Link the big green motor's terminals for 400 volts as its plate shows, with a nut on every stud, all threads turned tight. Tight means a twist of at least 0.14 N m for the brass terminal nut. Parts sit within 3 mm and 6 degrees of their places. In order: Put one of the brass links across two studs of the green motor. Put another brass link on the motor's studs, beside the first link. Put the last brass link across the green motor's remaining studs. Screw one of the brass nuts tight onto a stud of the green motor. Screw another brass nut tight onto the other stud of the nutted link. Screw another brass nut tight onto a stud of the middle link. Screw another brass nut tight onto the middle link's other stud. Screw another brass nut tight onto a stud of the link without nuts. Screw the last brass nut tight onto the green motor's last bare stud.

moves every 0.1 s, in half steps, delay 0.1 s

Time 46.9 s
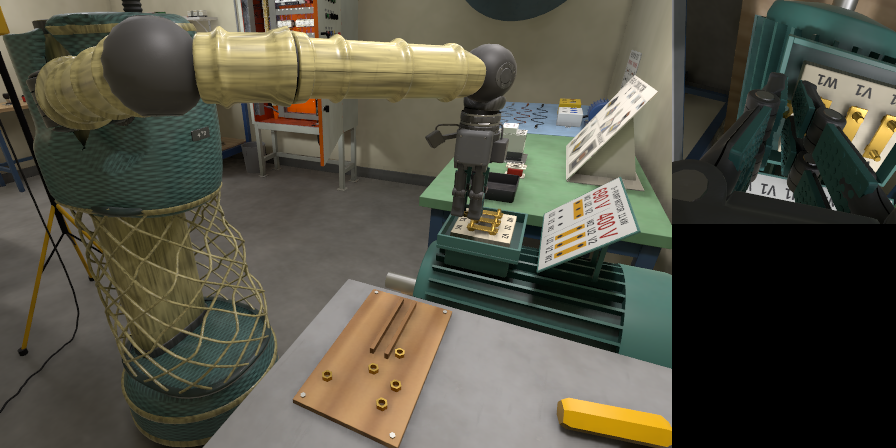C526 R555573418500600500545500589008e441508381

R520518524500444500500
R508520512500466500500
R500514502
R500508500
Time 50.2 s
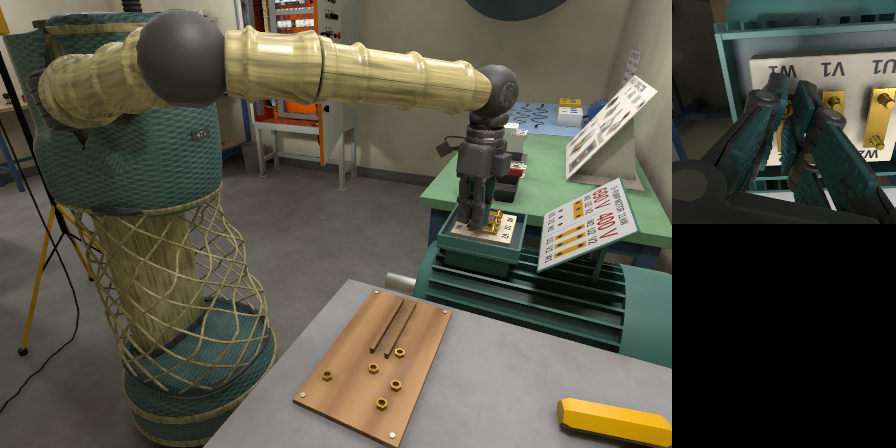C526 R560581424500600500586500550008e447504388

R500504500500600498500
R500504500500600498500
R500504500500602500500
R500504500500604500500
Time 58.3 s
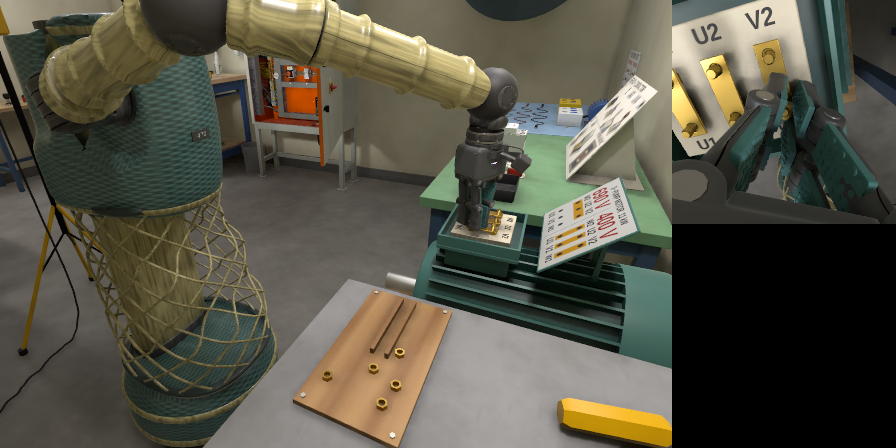C526 R560582425500600501409500459008e448489395

R500498500500604500500
R500498500500596500500
R500498500498576500500
R500498500498552500510
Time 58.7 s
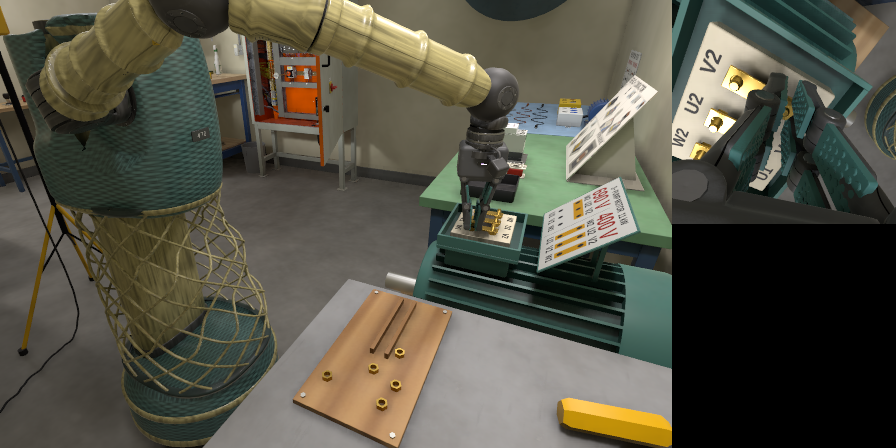C526 R560582425500600501409500540008e449483400

R500498500500526500509
hold
hold
R500500500498482500500
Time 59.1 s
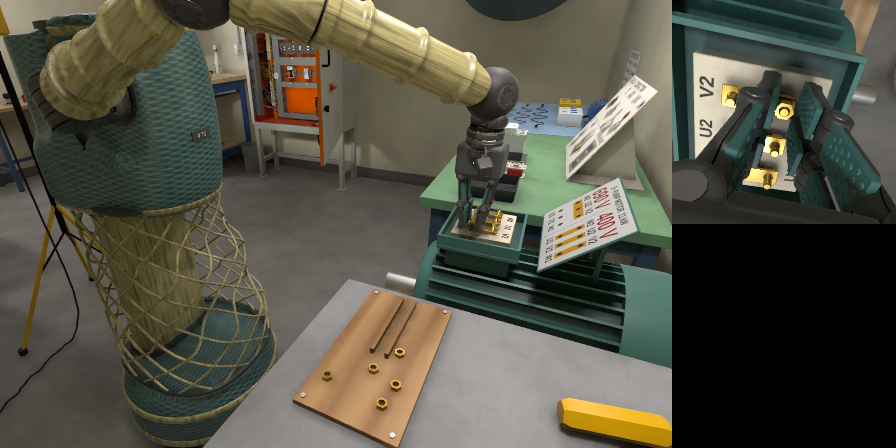C526 R560582424500600501417500556017e449482401

R500498500498442500500
R500498502500410500500
R500500500500398500500
R500502500500396500500
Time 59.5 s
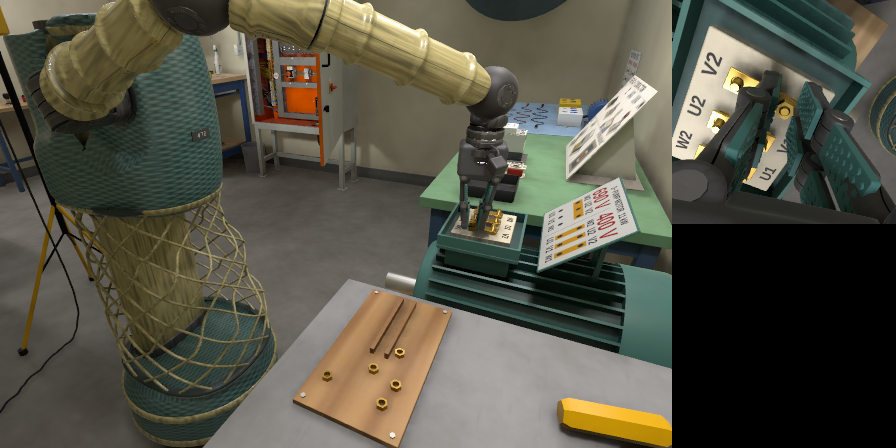C526 R560582425500600500402500519017e449485398

R500500502500396502500
R500500500500398502500
R500500500500396500500
R500500500500396500500
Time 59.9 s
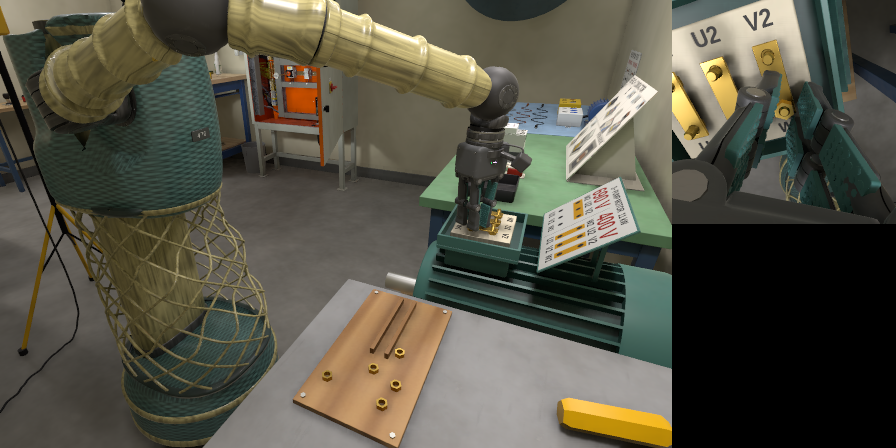C526 R560582424500600500424500435017e448492394

R500500502500396500500
R500500502500396502500
R500500500500396502500
R500500500500398500500e496530484
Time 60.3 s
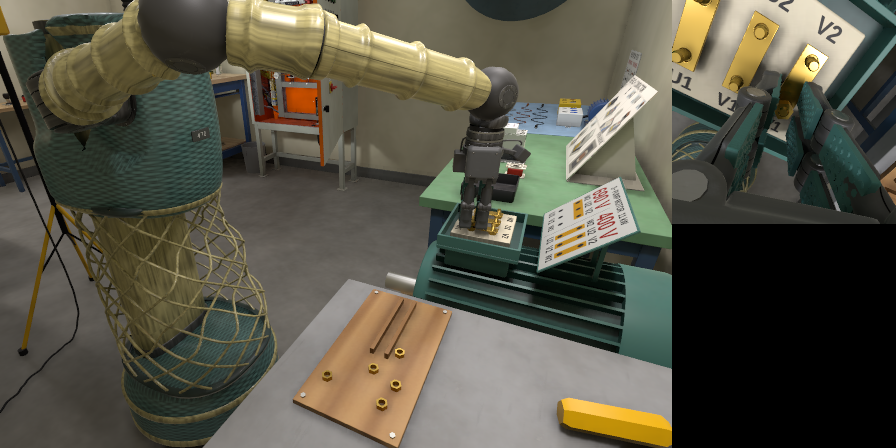C526 R560582425500600500493500400017e448497391

R500500500500396500500
R500500500500396500500
R500500502500398502500
R498498502500400502500
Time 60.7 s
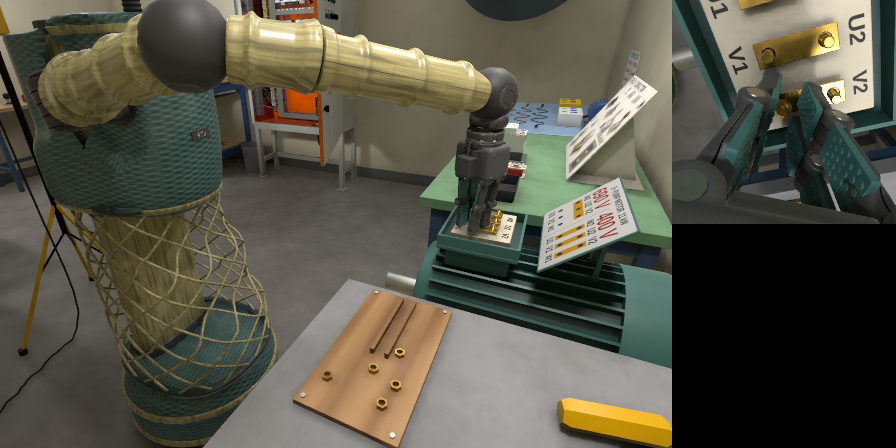C526 R560582424500600500566500425017e447502389

R500500500500400500500
R500500500500400500500
R500500502500400502500
R500498502500400502500
